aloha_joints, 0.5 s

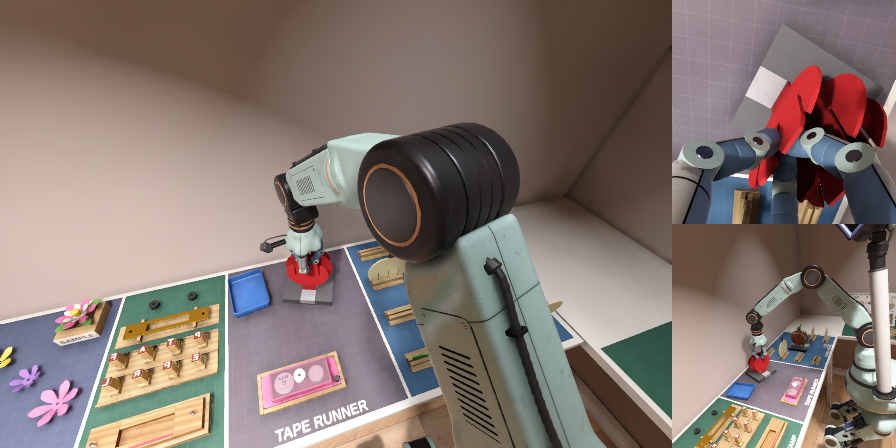R joints -15 28 89 -4 53 37, 508 137 126, 1 0 -100, 94 -34 1, 0, tips 0 -10 146, 6 4 146, -6 4 146. Torso joints 216. Base. Camera 55 187 689, 71 -20 -68, -28 -96 0
[-0.261, 0.485, 1.552, -0.064, 0.927, 0.642, 0.00, 0.000, -0.010, 0.146, 0.006, 0.004, 0.146, -0.006, 0.004, 0.146, 0.216, 0.000, 0.000, 0.000]

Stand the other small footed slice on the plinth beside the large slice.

[-0.260, 0.494, 1.558, -0.065, 0.912, 0.643, 0.03, 0.000, -0.014, 0.146, 0.009, 0.006, 0.146, -0.009, 0.006, 0.146, 0.216, 0.000, 0.000, 0.000]
